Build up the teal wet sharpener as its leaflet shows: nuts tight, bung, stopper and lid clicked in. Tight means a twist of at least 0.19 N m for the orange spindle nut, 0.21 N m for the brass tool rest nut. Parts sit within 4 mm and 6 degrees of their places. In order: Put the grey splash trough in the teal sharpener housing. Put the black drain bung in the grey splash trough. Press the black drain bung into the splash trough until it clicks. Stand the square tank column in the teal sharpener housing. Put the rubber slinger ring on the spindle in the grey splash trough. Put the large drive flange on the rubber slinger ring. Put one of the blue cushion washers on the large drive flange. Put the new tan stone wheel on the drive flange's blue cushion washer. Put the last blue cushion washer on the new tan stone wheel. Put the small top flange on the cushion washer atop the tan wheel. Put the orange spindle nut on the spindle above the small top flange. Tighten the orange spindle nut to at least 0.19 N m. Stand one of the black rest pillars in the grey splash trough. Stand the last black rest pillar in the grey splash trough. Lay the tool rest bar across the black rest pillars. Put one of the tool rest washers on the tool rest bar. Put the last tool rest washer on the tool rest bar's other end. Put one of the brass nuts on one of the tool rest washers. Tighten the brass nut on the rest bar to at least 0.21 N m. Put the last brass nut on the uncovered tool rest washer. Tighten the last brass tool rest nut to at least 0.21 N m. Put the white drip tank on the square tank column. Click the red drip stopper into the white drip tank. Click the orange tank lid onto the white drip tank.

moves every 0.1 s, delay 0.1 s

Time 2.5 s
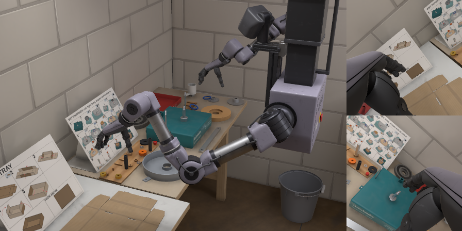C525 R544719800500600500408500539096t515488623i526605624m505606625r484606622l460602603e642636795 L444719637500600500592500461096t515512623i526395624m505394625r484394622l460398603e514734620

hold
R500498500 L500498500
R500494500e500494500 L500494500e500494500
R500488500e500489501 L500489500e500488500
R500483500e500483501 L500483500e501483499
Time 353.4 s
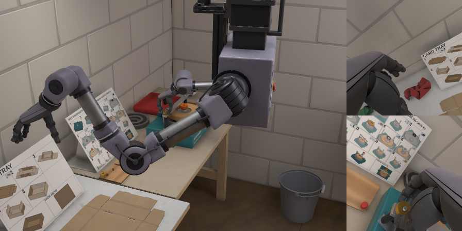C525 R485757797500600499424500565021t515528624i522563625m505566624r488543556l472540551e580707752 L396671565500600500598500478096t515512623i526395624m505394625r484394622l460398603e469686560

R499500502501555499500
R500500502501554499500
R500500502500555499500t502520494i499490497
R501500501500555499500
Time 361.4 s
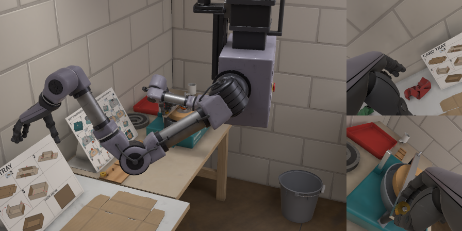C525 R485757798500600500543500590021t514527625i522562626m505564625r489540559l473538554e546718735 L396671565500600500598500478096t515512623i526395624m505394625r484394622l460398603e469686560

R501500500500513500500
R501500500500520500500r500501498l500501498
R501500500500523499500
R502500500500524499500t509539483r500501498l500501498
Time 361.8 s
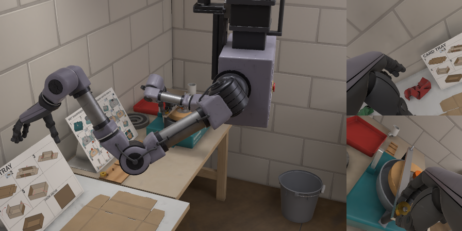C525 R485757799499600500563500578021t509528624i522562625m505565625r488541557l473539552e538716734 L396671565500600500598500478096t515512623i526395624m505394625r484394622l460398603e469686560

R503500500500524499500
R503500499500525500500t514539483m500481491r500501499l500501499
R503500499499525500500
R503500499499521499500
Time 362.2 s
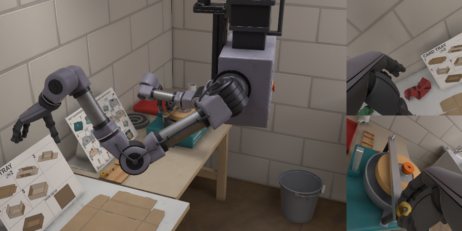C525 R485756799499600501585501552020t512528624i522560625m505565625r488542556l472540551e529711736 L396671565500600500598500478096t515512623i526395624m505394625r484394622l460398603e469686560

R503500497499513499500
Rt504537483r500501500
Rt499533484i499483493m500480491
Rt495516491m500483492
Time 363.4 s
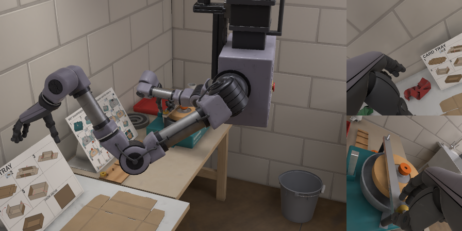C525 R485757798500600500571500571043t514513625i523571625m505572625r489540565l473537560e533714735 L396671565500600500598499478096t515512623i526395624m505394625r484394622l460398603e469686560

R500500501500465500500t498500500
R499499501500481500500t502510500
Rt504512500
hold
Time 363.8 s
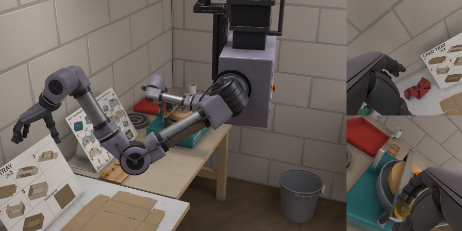C525 R485756798500600500552500586038t514519624i523572625m505572625r489540566l473537560e542718734 L396671565500600500598500478096t515512623i526395624m505394625r484394622l460398603e469685560

hold
R500500500
hold
Rt501501500i500498500m500498500
Rt501504500i500496500m500495500
Ri500496500
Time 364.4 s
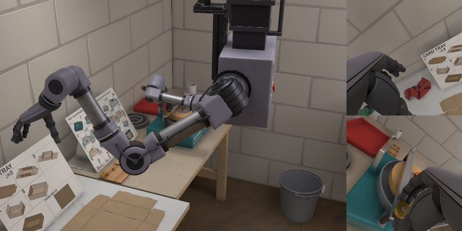C525 R485756798500600500552500585033t515522624i523570625m505570625r489540566l473537560e542718734 L396671565500600500598500478096t515512623i526395624m505394625r484394622l460398603e469686560

Rt500504500i500496500m500495500
Rt500504500i500496500m500495500
Rt500499500i500496500m500495500
Ri500495500m500495500
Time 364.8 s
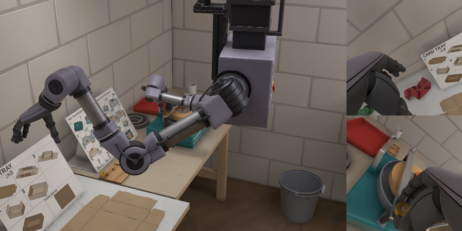C525 R485756798500600500552500585025t515525624i522565625m505565625r489540566l473537560e542718734 L396671565500600500598500478096t515512623i526395624m505394625r484394622l460398603e469686560

Rt500503500i500499500m500499500
Rt501519496i499493498m500493497r500500499l500500498
Rt503532489i499486495m500487493r500500497
Rt504537484i499482493m500482491l500500497
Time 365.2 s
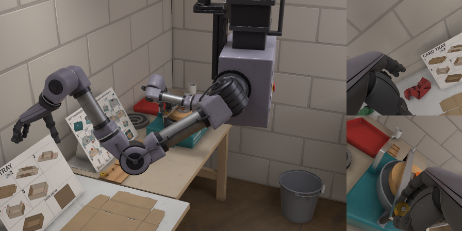C525 R485756798500600500552500585022t515527624i522564625m505564625r489540565l473537558e542718734 L396671565500600500598500478096t515512623i526395624m505394625r484394622l460398603e469686560

Rt504535485r500500497
Rt504536484i498480492m500481491r500500497l500500498
Rt504536485l500500498
R500500500500504500500r500500497l500500498
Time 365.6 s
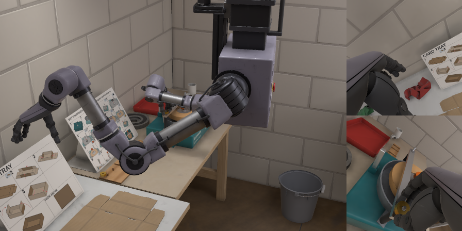C525 R485756798500600500552500585021t515528624i522563625m505563625r489541561l473537556e542718734 L396671565500600500598500478096t515512623i526395624m505394625r484394622l460398603e469686560

R500500500500514500500
R501500500500523500500t505536484r500501497l500501498
R501500500500526500500
R501500500500527500500
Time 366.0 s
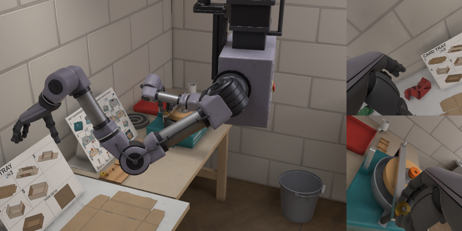C525 R485756799499600501573500568021t510527624i522562625m505564625r488541558l473538554e534714735 L396671565500600500598500478096t515512623i526395624m505394625r484394622l460398603e469686560

R502500499499527500500t511537484i499483493r500501498l500501498
R502500498499524499500
R501500498500514499500t516538484i499484494r500501499
Ri498482493m500483492l500501499
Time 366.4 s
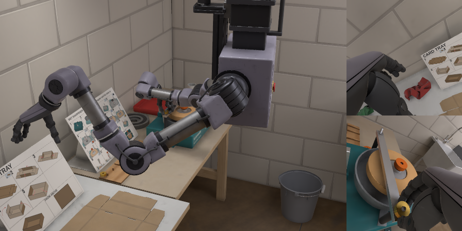C525 R486757798500600500590500543020t508528624i522563625m505562625r488542556l472539552e526709736 L396671565500600500598500478096t515512623i526395624m505394625r484394622l460398603e469686560

hold
Rt516537484
Rt511524493i499488496m500490496
Rt502504499i500498499m500498499
Rt499500500i500501500m500501500
Rt500499500
Ri500501500
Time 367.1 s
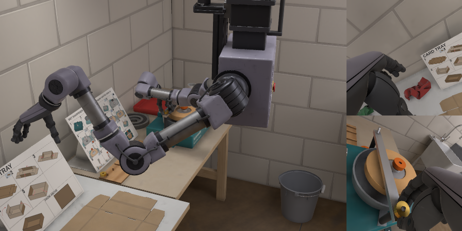C525 R486757798500600500590499543023t507526624i522564625m505563625r488543556l472540551e526709736 L396671565500600500598500478096t515512623i526395624m505394625r484394622l460398603e469686560

Rt501500500m500500499
Rt501497500i500504500m500503500
Rt504494500i501509500m500509500r500498504l500498504
Rt507491500i501512500m500513500r500499505l501498505
Rt506495500i501507500m500509500r500499505l501498506
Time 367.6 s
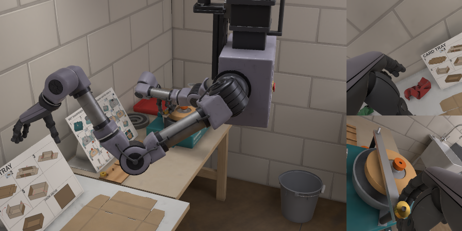C525 R486756798500600500591500542034t510521624i523571625m505569625r488541558l473539553e526709736 L396671565500600500598500478096t515512623i526395624m505394625r484394622l460398603e469686560

Rm500504500r500499506l500499505
Rr500499505
R500499500500499500500r500499504
R500498500500497500500
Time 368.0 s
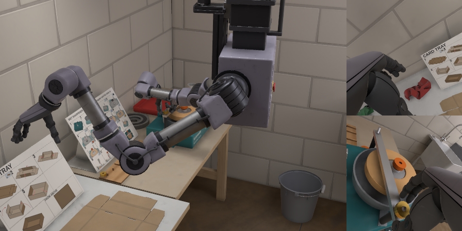C525 R486756798500600500591500542044t514517624i523576625m505576625r489540565l473537559e526709736 L396671565500600500598500478096t515512623i526395624m505394625r484394622l460398603e469686560

R500497500500494500500
R500497500500493500500
R500497500500493500500
R500497500500493501500
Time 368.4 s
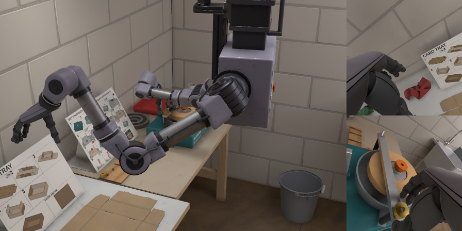C525 R486755798500600500587500550044t514517624i523576625m505576625r489540566l473537559e529711736 L396671565500600500598500478096t515512623i526395624m505394625r484394622l460398603e469686560

R500497500500493501500
R500497500500493500500
R499497500500492500500
R499497500500492500500
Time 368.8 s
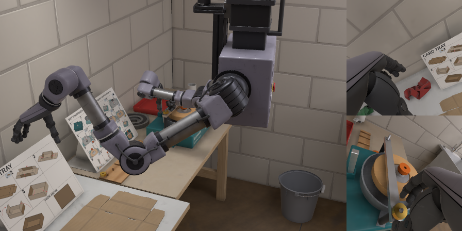C525 R485754798500600500580500560044t514517624i523576625m505576625r489540566l473537559e532713735 L396671565500600500598500478096t515512623i526395624m505394625r484394622l460398603e469686560

R500497500500493500500
R500497500500493500500
R500496500500493500500
R500496501500493500500
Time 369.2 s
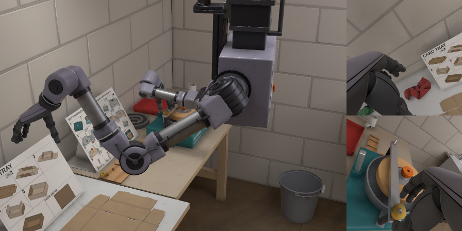C525 R485753798500600500574500567044t514517624i523576625m505576625r489540566l473537559e535714735 L396671565500600500598500478096t515512623i526395624m505394625r484394622l460398603e469686560

R500496501500493500500
R500496500500493500500
R498493498500492500500
R495487494500490500500
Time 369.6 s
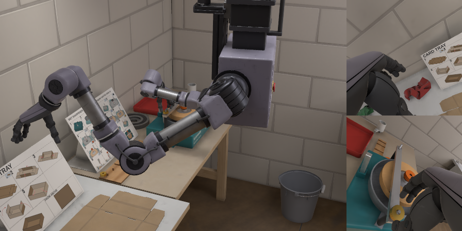C525 R485751798500600500566500575043t514517624i523576625m505576625r489540566l473537559e537715736 L396671565500600500598500478096t515512623i526395624m505394625r484394622l460398603e469686560

R492484491500489500500
R491486489500491500500
R493491491500494500500
R496496496500497500500
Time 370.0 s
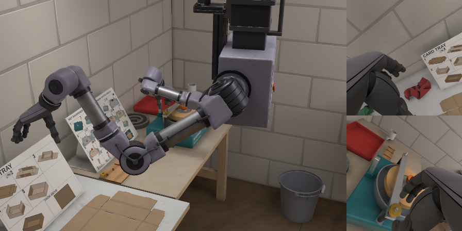C525 R482745795500600501555500583043t514517624i523576625m505576625r489540566l473537559e538716734 L396671565500600500598500478096t515512623i526395624m505394625r484394622l460398603e469686560

hold
hold
hold
B500499502
B498497509
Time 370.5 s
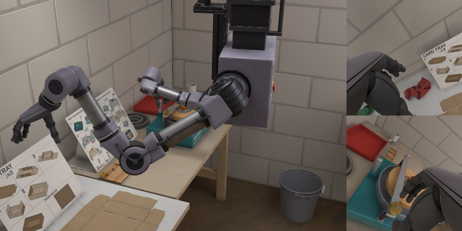C525 R481744794500600500554500584043t514517624i523576625m505576625r489540566l473537559e538716734 L396671565500600500598500478096t515512623i526395624m505394625r484394622l460398603e469686560

B496493521
B494490533
B493486545
B491482556
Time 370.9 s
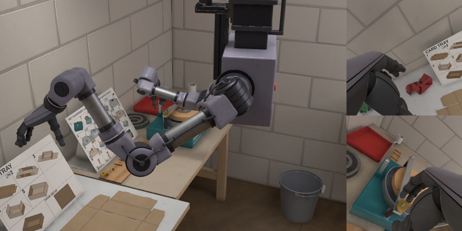C525 R473744791500600501548500588043t514517624i523576625m505576625r489540566l473537559e532716734 L404671556500600500599500485096t515512623i526395624m505394625r484394622l460398603e479686555

B490480564
B488477571
B488476576
B488475579
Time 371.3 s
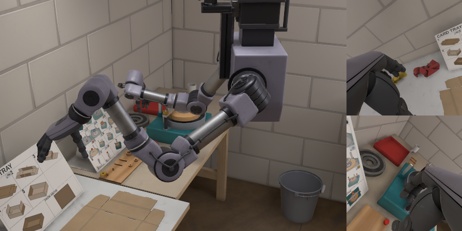C525 R448744776500600500527500596043t514517624i523576625m505576625r489540566l473537559e519716734 L433671532500600500600500507096t515512623i526395624m505394625r484394622l460398603e503686548

B488475579
B488475576
B488477572
B489479568
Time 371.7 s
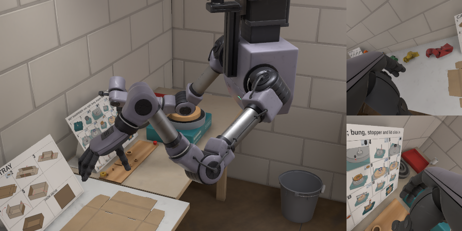C525 R428744758500600501507499600043t514517624i523576625m505576625r489540566l473537559e504716731 L462671516500600500596500527096t515512623i526395624m505394625r484394622l460398603e532686546

B491482558
B492484551
B493488539
B495492527
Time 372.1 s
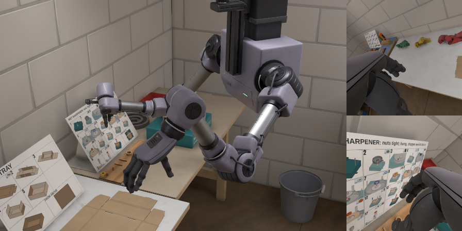C525 R415744740500600501490499600043t514517624i523576625m505576625r489540566l473537559e496716726 L489671507500600500590500543096t515512623i526395624m505394625r484394622l460398603e551686548

B498495515
hold
hold
hold
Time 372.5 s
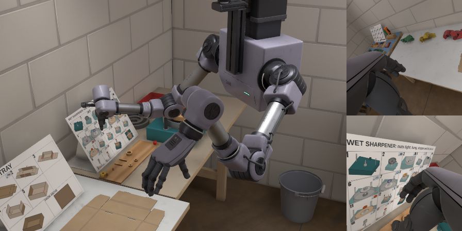C525 R412744735500600500486500599043t514517624i523576625m505576625r489540566l473537559e494716726 L495671506500600500589500546096t515512623i526395624m505394625r484394622l460398603e554686549

hold
hold
R500509495500496500500
R500519489500492500500
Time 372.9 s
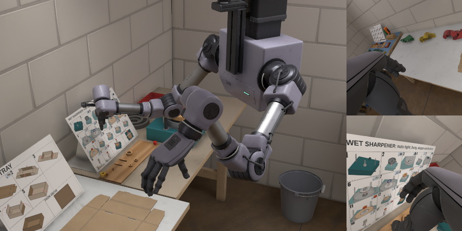C525 R412744735499600500486500599043t514517624i523576625m505576625r489540566l473537559e495717725 L495671506500600500589500546096t515512623i526395624m505394625r484394622l460398603e554685549

R501530483500488500500
R500536480500485500500
R500540478500483500500
R500541477500482500500
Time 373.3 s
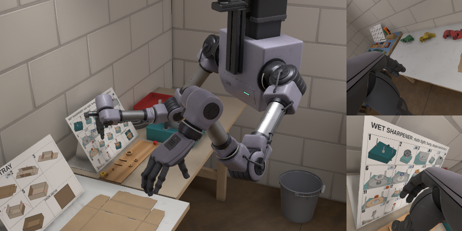C525 R412758728500600500467500594043t514517624i523576625m505576625r489540566l473537559e501721721 L495671506500600500589500546096t515512623i526395624m505394625r484394622l460398603e554686549

R500540477500482500500
R501540478500482500500
R501537479500483501500t501501500
R501533481499485501500
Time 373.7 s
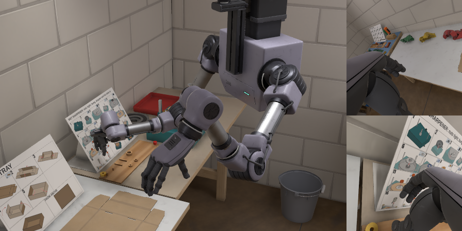C525 R413775718501600501444500583043t514517624i523576625m505576625r489540566l473537559e507725715 L495671506500600500589500546096t515512623i526395624m505394625r484394622l460398603e554686549

R501524486499489501500
R500516491500492501500
R500508496
R500503499
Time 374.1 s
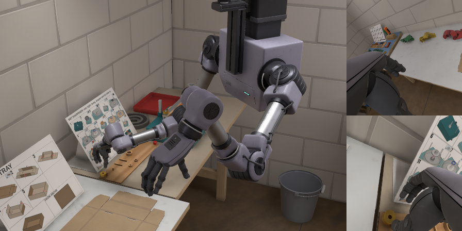C525 R413784713500600501432499573043t515518624i523576625m505576625r489540566l473537559e509726713 L495671506500600500589500546096t515512623i526395624m505394625r484394622l460398603e554686549

R500500500499500500500
R500500500
hold
R500501500
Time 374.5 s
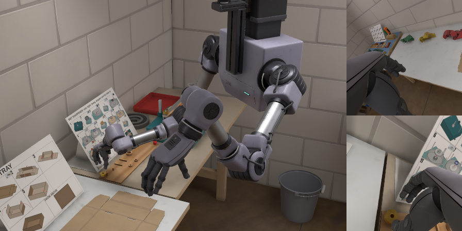C525 R413784713500600500432500573043t515518624i523576625m505576625r489540566l473537559e509726714 L495671506500600500589500546096t515512623i526395624m505394625r484394622l460398603e554686549

R500508500
R500515501
R501519501
R500518500
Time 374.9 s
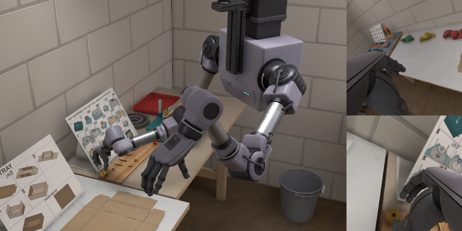C525 R413788713500600500432500573043t515518624i523576625m505576625r489540566l473537559e509725713 L495671506500600500589500546096t515512623i526395624m505394625r484394622l460398603e554686549

R500517500
R500514500
R501511501
R500507500
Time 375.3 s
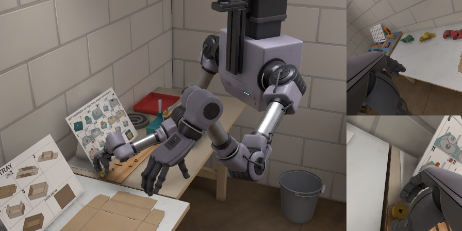C525 R413795713500600500432500573043t515518624i523576625m505576625r489540566l473537559e507725711 L495671506500600500589500546096t515512623i526395624m505394625r484394622l460398603e554686549

R500503500
hold
R500500500
hold
Ri500499500m500499500
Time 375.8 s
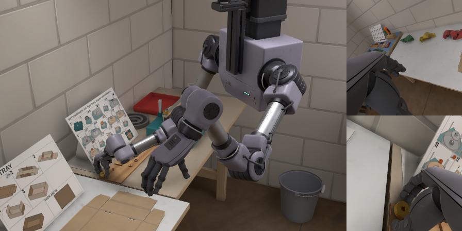C525 R413797713500600500432500573042t515518624i523575625m505575625r489540566l473537559e507725711 L495671506500600500589500546096t515512623i526395624m505394625r484394622l460398603e554686549

Rt500504500i500496500m500496500
Rm500496500
Ri500496500m500496500
Rt500503500i500496500m500496500
Ri500496500m500496500
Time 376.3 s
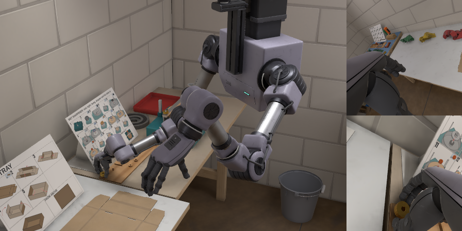C525 R413797713500600500432500573034t515522624i523571625m505571625r489540566l473537559e507725711 L495671506500600500589500546096t515512623i526395624m505394625r484394622l460398603e554686549

Rt500503500i500496500m500496500
Rt500503500i500496500m500496500
Ri500496500m500496500
Rt500503500i500496500m500496500
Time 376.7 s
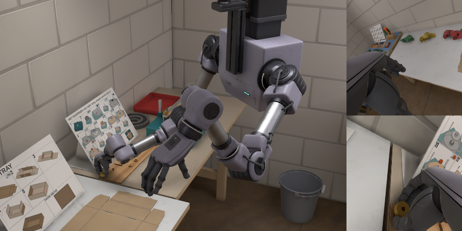C525 R413797713500600500432500573026t515525624i522566625m505566625r489540566l473537559e507725711 L495671506500600500589500546096t515512623i526395624m505394625r484394622l460398603e554686549

Rt500499500i500498500m500496500
Rt500503500i500499500m500499500
Rt500508499i500498499m500498499r500500498l500501498
Rt501513497i500496498m500497498r500500497l500500497
